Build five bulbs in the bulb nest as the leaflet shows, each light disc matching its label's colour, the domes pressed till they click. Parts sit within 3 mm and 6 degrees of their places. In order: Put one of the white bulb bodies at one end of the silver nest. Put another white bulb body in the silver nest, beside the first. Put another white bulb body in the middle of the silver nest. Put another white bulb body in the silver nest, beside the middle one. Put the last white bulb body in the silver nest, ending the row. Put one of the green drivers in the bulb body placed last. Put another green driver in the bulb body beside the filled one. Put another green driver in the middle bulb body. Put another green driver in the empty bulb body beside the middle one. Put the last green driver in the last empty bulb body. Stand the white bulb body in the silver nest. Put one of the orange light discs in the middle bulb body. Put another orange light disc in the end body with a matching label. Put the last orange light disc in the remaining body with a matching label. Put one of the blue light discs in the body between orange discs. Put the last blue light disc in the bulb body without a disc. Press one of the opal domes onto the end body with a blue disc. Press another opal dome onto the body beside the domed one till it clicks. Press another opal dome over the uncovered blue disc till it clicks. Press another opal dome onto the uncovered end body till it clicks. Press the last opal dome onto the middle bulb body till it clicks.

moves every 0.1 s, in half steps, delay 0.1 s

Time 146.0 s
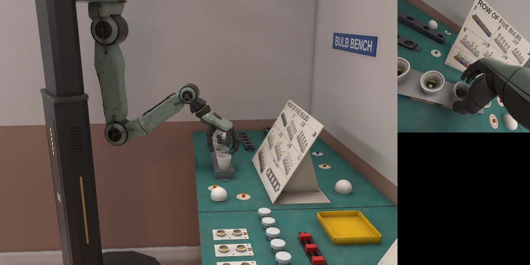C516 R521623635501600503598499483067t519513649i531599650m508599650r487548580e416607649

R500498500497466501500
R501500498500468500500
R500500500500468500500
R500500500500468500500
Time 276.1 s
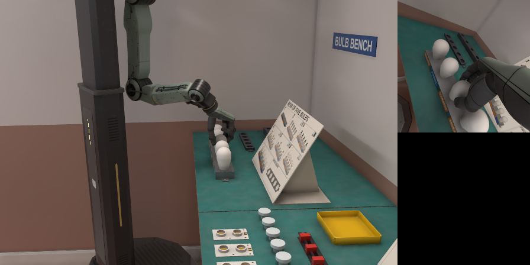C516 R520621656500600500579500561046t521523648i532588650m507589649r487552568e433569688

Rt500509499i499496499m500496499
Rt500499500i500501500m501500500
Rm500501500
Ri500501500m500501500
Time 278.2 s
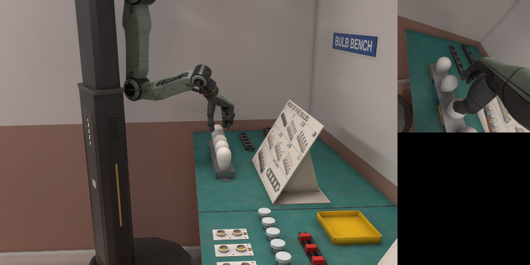C516 R520607669500600499570501572066t520514648i531598650m508599650r487548580e431569688

R498492605502464501500
R499504603502466501500
R497520594503468499500
R498544561503478499500
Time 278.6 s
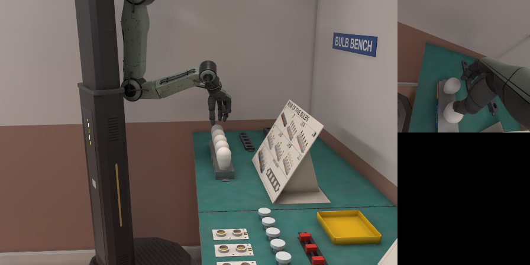C516 R520607692499600498548502587066t520514648i531598650m508599650r487548580e429569685

R500560525504490499500
R500554506504496499500
R500536500
R500518500
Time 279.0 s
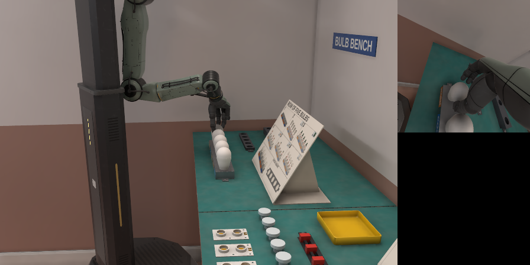C516 R519618698499600500541500591066t520514648i531598650m508599650r487548580e428569684

hold
hold
Rt500502500i500498500m501499500
Rt500506500i500495500m501495500
Rt500509500i500492500m500492500
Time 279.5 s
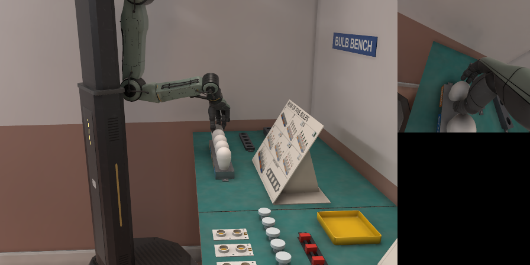C516 R519619698500600500541500591065t520514648i531598650m508599650r487548580e427569684

Rt500511500i500490500m500490500
Rt500509500i500495500m500490500
Rt500498500i500499500m500495500
Rt500502499i500497499m500500499
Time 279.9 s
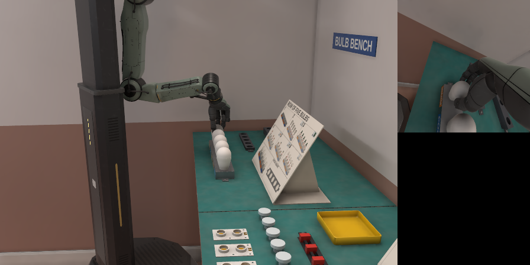C516 R519619698500600500541500591049t520522649i531590650m508590650r487548580e427569684

Rt500508499i499495499m500498499r500500497
Rt501514498i499494499m500497499r500500496
hold
Rt501513498i500492499m500494499r500500496
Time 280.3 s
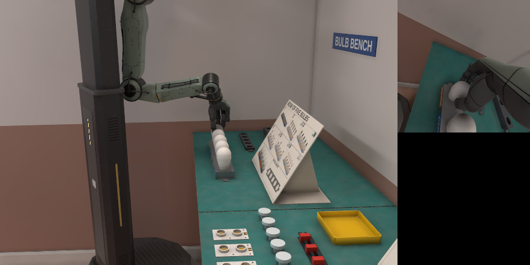C516 R519619698500600500541500591048t520522648i531589650m508590650r487548576e427569684

hold
Rr500500497
Rr500501497
R500496500
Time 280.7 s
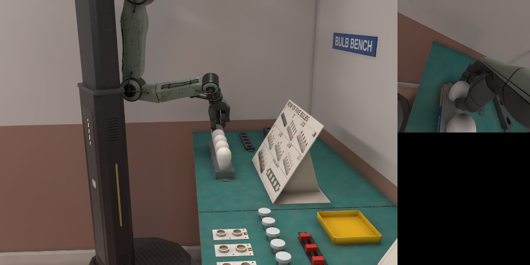C516 R519619698500600500541500591047t520522648i531588650m509589650r487548573e427569684

R500492500r500501497
hold
R500498500r500501497
hold
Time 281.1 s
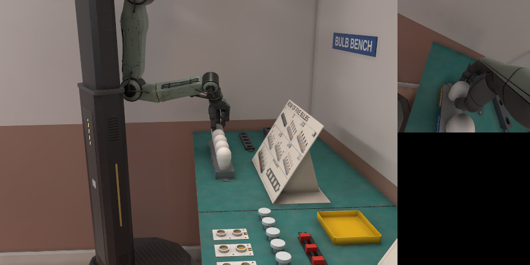C516 R519618698500600500541500591047t520522648i531588650m509589650r487550569e427569684

hold
R500502500t502522496i498488498m499490497r500501500
R500506500t503535491i498482496m499484495
R500506500t504538489i498480495m499482494
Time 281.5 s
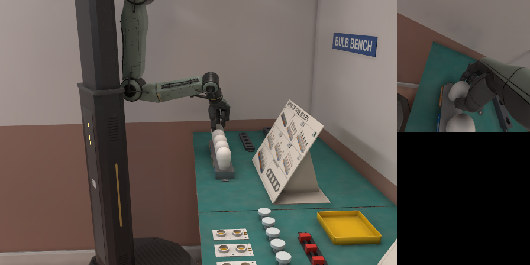C516 R519619698500600500541500591047t520523648i531588650m508589650r487551568e427569684

R500504500t503529493i498485497m500487496
Rt501509498i499495499m500496499
R500502500t500499500i500501500m500501500
Rt500499500i500501500
Rt500499500i500501500m500501500
Rt500499500i500501500m500501500
